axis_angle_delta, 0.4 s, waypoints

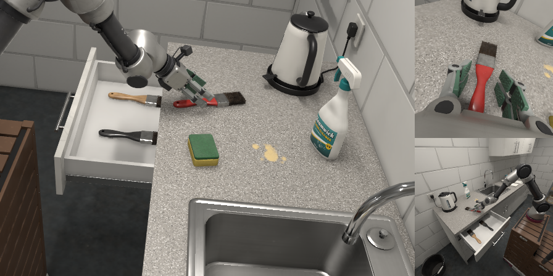R 839 348 336, 73 26 -64, 33 -94 0, 60. Camera 734 -918 1186, 9 78 -62, 99 0 14

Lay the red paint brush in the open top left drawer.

position: 0.1 -0.1 -1.8
